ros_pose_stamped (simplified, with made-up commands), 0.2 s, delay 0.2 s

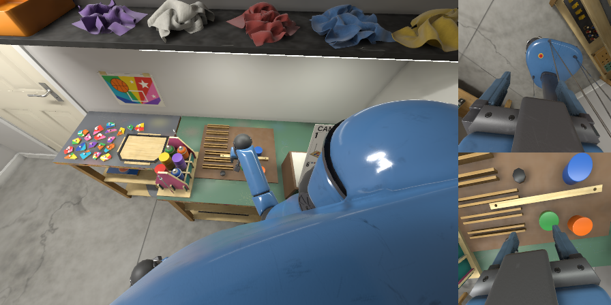R 452 -287 964, 16 -9 -98, -50 -86 0, 70. L 171 220 885, 0 0 -100, 5 -100 0, 94. Base. Head -28 58. Camera 91 -32 1741, 47 -25 -85, -47 -88 0
right_pose: {position: {x: 0.4518, y: -0.2873, z: 0.9643}, orientation: {x: 0.961, y: -0.260, z: 0.090, w: 0.022}}
right_gripper: {position: 0.0699}
left_pose: {position: {x: 0.1713, y: 0.2200, z: 0.8849}, orientation: {x: -1.000, y: -0.025, z: 0.001, w: 0.000}}
left_gripper: {position: 0.0940}
base: {forward: 0.0000, left: 0.0000, turn_left: 0.000}
head: {pan: -0.487, tilt: 1.012}

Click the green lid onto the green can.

right_pose: {position: {x: 0.4408, y: -0.3262, z: 0.9230}, orientation: {x: 0.957, y: -0.276, z: 0.085, w: 0.023}}
left_pose: {position: {x: 0.1715, y: 0.2199, z: 0.8849}, orientation: {x: -1.000, y: -0.025, z: 0.001, w: 0.000}}
head: {pan: -0.489, tilt: 1.011}
